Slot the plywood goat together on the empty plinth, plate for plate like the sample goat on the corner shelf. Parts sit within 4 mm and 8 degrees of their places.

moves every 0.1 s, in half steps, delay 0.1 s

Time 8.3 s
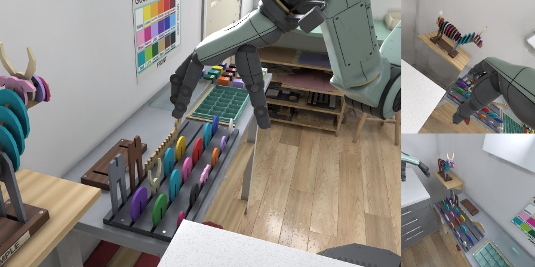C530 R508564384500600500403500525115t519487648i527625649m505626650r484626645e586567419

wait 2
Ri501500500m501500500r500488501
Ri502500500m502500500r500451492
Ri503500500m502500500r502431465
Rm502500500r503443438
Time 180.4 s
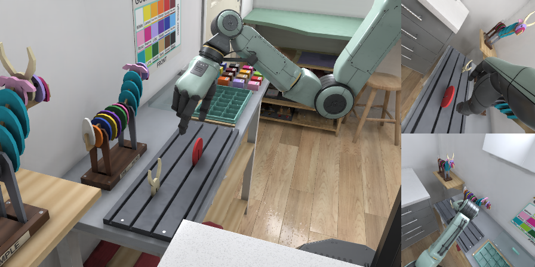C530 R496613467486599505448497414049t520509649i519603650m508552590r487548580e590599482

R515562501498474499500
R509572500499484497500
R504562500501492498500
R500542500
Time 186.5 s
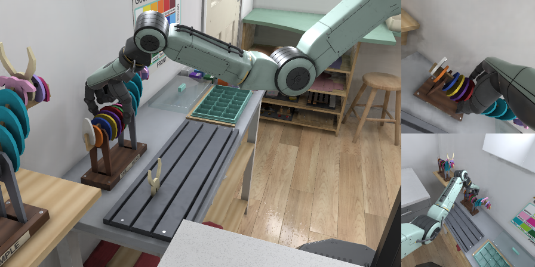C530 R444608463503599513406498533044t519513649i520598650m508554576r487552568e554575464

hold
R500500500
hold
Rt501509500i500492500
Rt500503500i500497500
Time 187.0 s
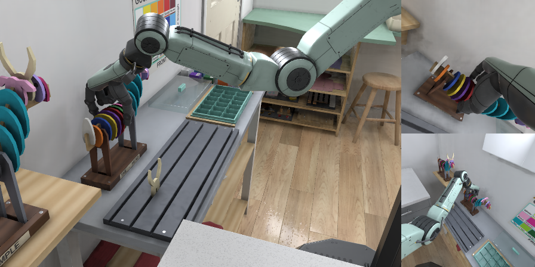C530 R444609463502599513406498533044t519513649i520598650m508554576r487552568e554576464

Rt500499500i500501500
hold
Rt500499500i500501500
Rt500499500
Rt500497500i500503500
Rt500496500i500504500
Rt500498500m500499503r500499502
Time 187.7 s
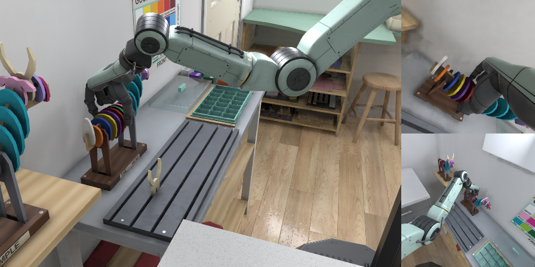C530 R444609463502599513406498533048t519510649i519600650m508554576r487552568e554576464

Rm500499507r500498506
R500496500m500498509r500499506
R500476500m500500507r500499507
R503454499500498500500m500501506r500499506
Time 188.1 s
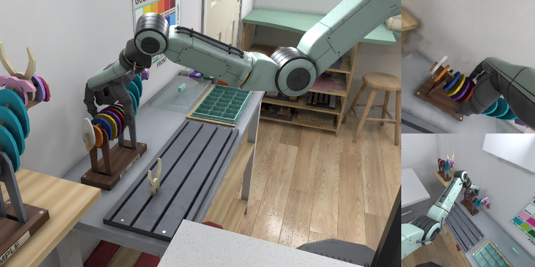C530 R444608463502599513406498533050t519508649i519604650m508552583r487550573e554576464

R512446490499490502500m500501504r500498504
R522450480498482504500m500500503r500499502
R527468473497474505500
R530488473497466505500r500500501
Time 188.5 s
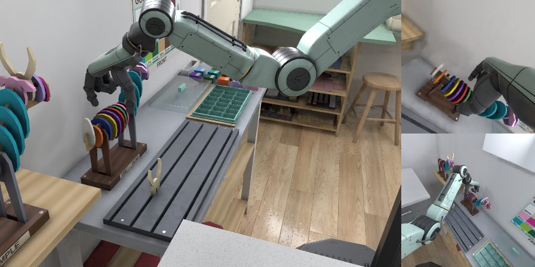C530 R447598461499599513403496525051t519508649i519604650m508552589r487548579e555576464

R531498471497464505500
R531502471497464505500
R530504473497464505500
R530506473495464504500
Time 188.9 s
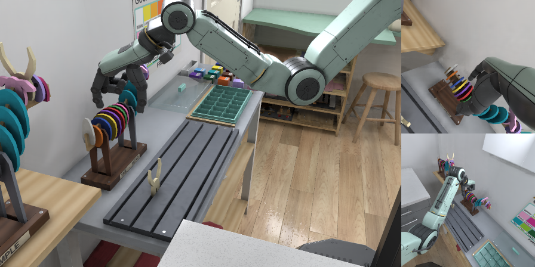C530 R453596454491599510400491499051t519508649i519604650m508552589r487548580e562583466

R532508473495464504500
R530510473495464506500
R530512473495464506500
R529514474497464505500
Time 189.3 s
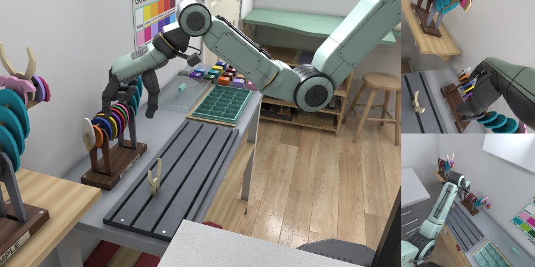C530 R459597447484599504405486472051t519508649i519604650m508552589r487548580e569588468

R529514474497464505500
R526518475495466504500
R526520475495464506500
R526522475495464506500
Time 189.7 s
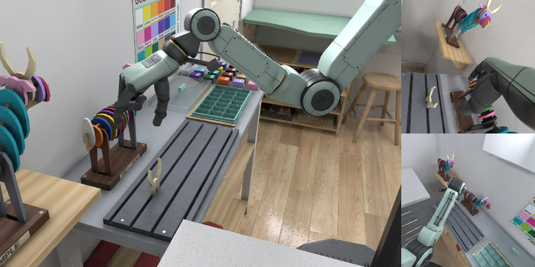C530 R466600441480598498417481447051t519508649i519604650m508552589r487548580e574592471

R524524479495464504500
R521530481495464504500
R518532482496464507500
R517534484497466505500
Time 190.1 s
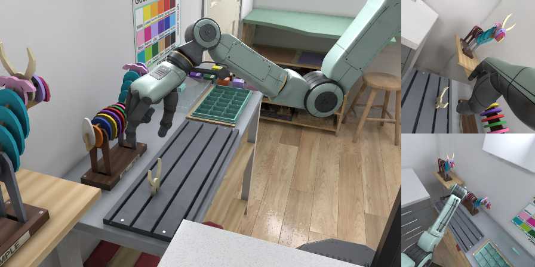C530 R471606435477597489436476427051t519508649i519604650m508552589r487548580e578594473

R515538488495466504500
R511540492495464504500
R506548496497470505500
R504554497498478504500
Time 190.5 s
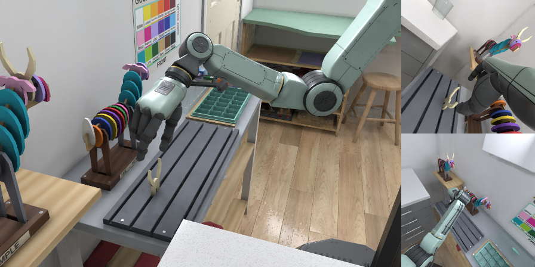C530 R474614432476595480460472413051t519508649i519604650m508552589r487548580e578594475

R504550497497488501500
R500538500
R502522501
R502506501
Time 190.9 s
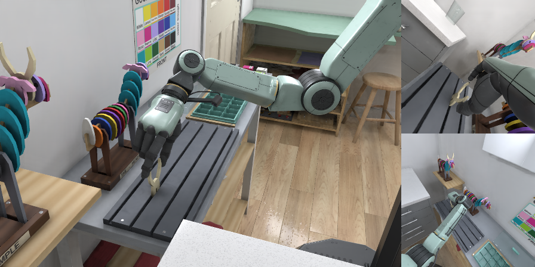C530 R475624431477594476470470410051t519508649i519604650m508552589r487548580e577593476

R500500500
hold
Rt500501500i500498500
Rt500504500i500495500
Ri500495500
Rt500504500i500495500
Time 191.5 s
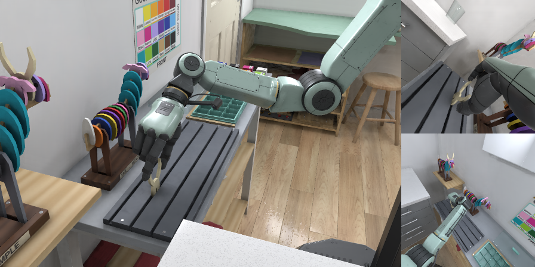C530 R475626432477594476469470410047t519510649i519600650m508552589r487548580e578594476

Rt500504500i500495500
Ri500495500
Rt500504500i500495500
Rt500499500i500499500
Rt500503500i500497500r500500499
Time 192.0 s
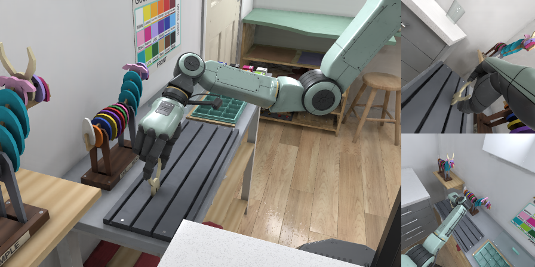C530 R475626432477594476469470410040t519514649i519594650m508552589r487548580e578594476

Rt501508499i501493499m500500497r500500497
R500496500t501511499i501490499m500500496r500500496
R500476500500502500500m500500496r500500496
R499452502500506500500t500511499i501489499m500500496r500500497
R499434506502516501500m500500496r500500497
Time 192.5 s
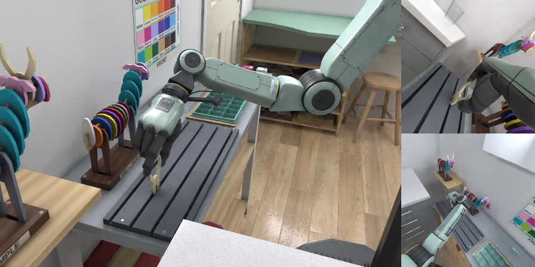C530 R475622432477594476468469410038t519515649i519593650m508552585r487548575e578594476

R498424513500530500500m500500496r500500497
R497422519500536500500t501511499m500500496r500501497
R496426525500536500500m500500496r500501497
R493432532500536500500
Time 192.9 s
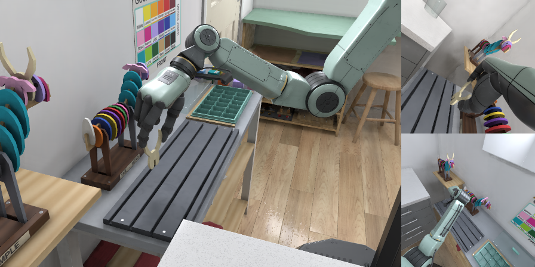C530 R474605435472594483449470420038t519516649i519593650m508552580r487549571e580595475

R488434537500536500500m500501497r500501497
R488436541500536500500
R488438545500536500500
R486442549502536501500m500501499r499502499
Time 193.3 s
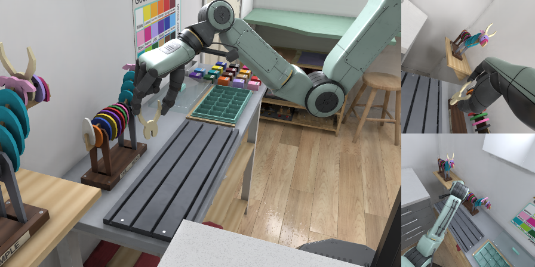C530 R472591444468594490428469437038t519516649i519593650m508553576r487550568e579594475

R486446554503536499500
R485448555501538498500
R485450555500538500500
R484454557502536501500
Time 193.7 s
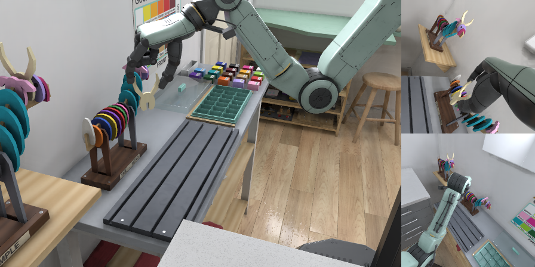C530 R468578457467594499413470461039t519516649i519593650m508554575r486552567e575592475

R482456561503536499500
R481458562503536499500
R481460564503536499500
R480464566503538499500
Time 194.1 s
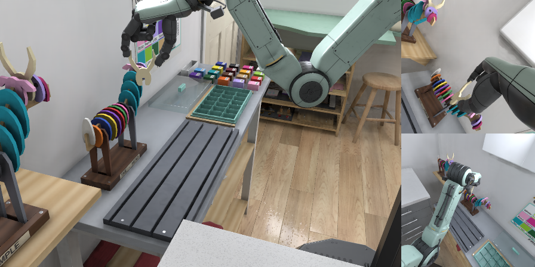C530 R465568471468594509406470486039t519516649i519593650m508554575r486552567e569588475

R480468566503538499500
R481472569503536499500
R480476570502536501500
R478490574502536501500
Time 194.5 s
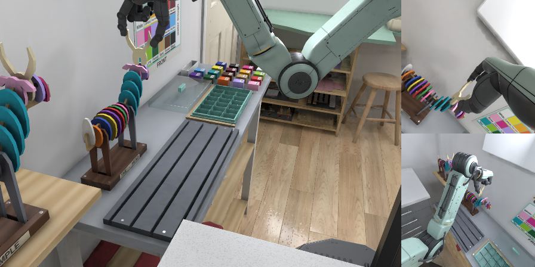C530 R461562484472594517405470510039t519516649i519593650m508554575r486552567e561583476

R479506572503532499500
R486524545501518498500
R495538518
R500530504
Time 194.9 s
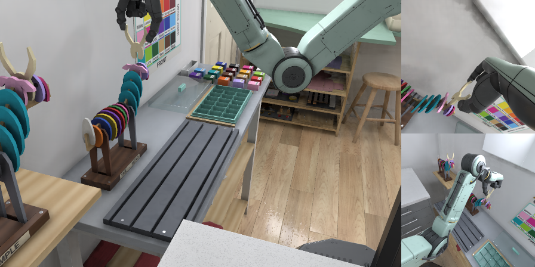C530 R457563499476595522410470531039t519516649i519593650m508554575r486552567e558580479

R500510500502500501500
hold
hold
R498504499502498501500
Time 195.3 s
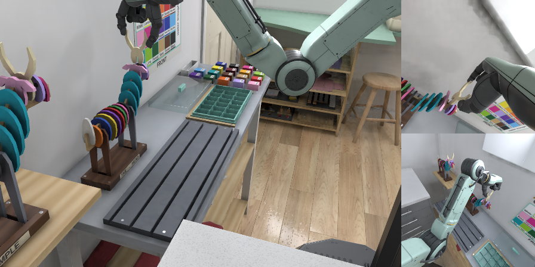C530 R457566499476594523410470531039t519516649i519593650m508554575r486552567e560582479

R498506499
R501514498
R500524500
R500528500
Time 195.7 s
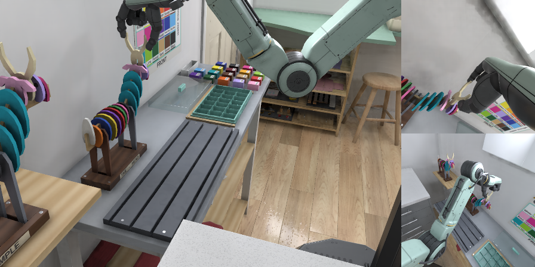C530 R457568499476594523410469530039t519516649i519593650m508554575r486552567e561583479

R500530500
R500530500
R500526500
R500514500
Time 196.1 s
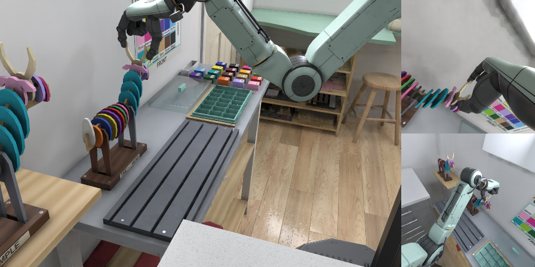C530 R457575499476594523410469530039t519516649i519593650m508554575r486552567e565586478

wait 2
Rt500508499i501492499
Rt500503500i500497500
Rt500499500i500501500
hold
Ri500501500
Rt500499500i500501500
Rt500497500i500503500
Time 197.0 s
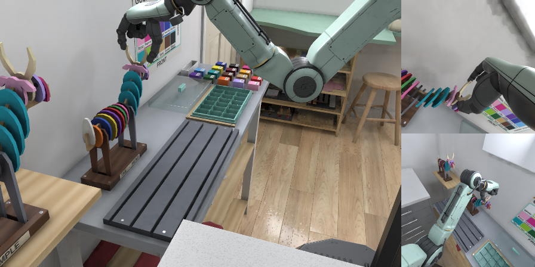C530 R457576499476594523410469530041t519514649i519595650m508554575r486552567e566586478

Rt500493500i500508500m500499504r500498503
Rt500491500i500510500m500498508r501497507
Rt500490500i500511500m500498509r501497508
Rt500490500i500510500m500500508r500499507
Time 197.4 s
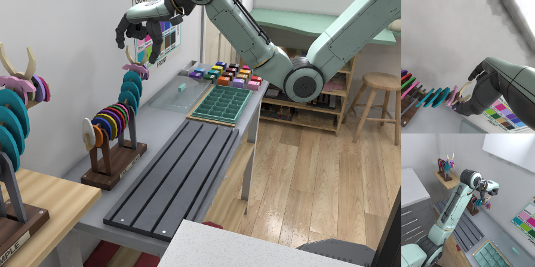C530 R457576499476594523410469530051t519508649i519603650m508553580r486550571e566586478

Rt500490500i500510500m500500506r500500505
Rt500490500i500510500
Rt500490499m500500502r500500502
Rt501493498i501508498
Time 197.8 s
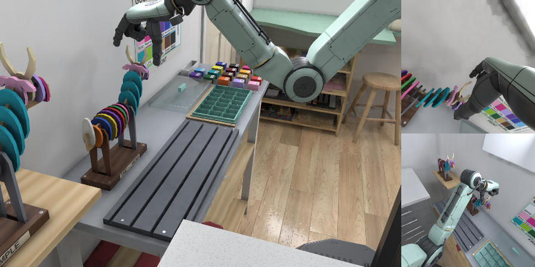C530 R457576499476594523410469530074t519492649i519619650m508552589r487549579e566586478

hold
Rt500498500
Ri500503499
hold
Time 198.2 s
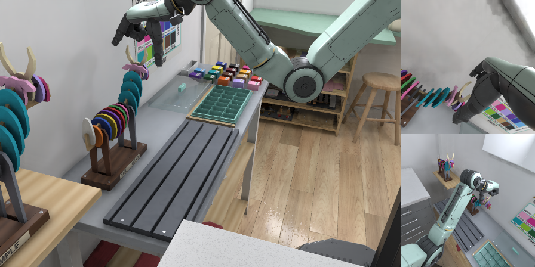C530 R457576499476594523410469530081t520487647i520622649m508552589r486549579e566586478

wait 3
R500498500
R500482500
R504462500
R524452501497500496500
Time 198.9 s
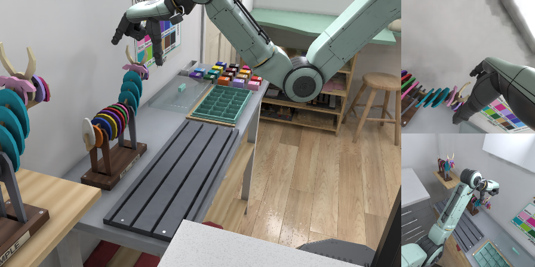C530 R457575499476594523410469530082t519487647i520623649m508552589r486549579e565586478

R546456501493500492500
R568482503490498488500
R581512503488498487500
R585530505488500485500
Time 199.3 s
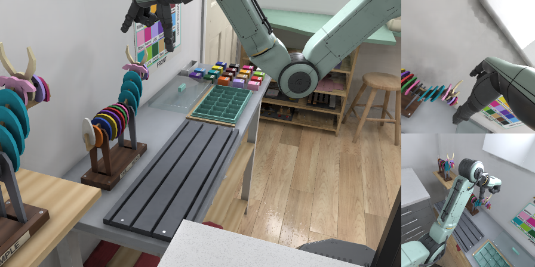C530 R467567499480596519408475531082t519487647i520623649m508552589r486549579e563584480

R586536504486500484500
R584538503486500484500
R583540504488500485500
R580542505488500485500
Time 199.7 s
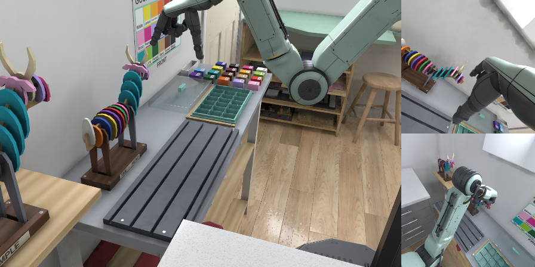C530 R486574499489599509406487532082t519487647i520623649m508552589r486549579e572590483

R574542504488500485500
R557534502490500488500
R538524501495498493500
R520514501498500495500
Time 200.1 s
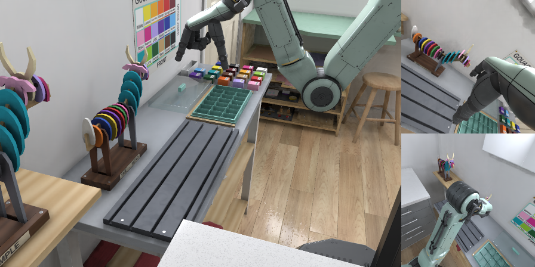C530 R502582499498600501405498532082t519487647i520623649m508552589r486549579e582596484

hold
hold
hold
hold
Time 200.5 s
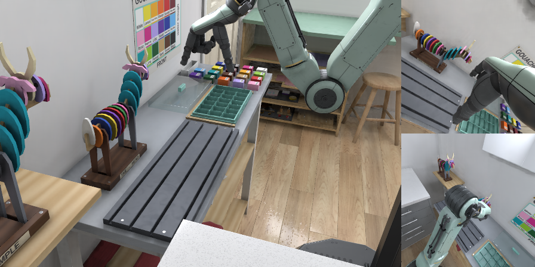C530 R505584499500600500405500533082t519487647i520623649m508552589r486549579e584596484

hold
hold
hold
hold
